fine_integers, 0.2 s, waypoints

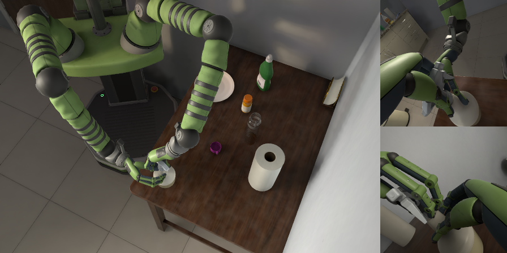R 641 203 108, 4 96 -27, 100 -2 6, 35, tips 15 15 148, 23 64 145, 6 65 144. L 640 206 153, 1 -1 -100, -6 100 -1, 29, tips 12 -15 147, 22 -58 144, 5 -61 144. Camera 1227 278 1487, -49 4 -87, 13 99 -3
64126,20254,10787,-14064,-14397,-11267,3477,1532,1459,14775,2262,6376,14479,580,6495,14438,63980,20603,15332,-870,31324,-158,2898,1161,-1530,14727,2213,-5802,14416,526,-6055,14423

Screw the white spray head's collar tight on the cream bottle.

64008,20183,10577,-14010,-14413,-11203,2002,1500,4620,14670,1972,3903,13475,625,5422,14008,64171,20839,15230,8092,30341,-63,1388,1388,-4521,14620,1925,-3582,13413,599,-4533,13727
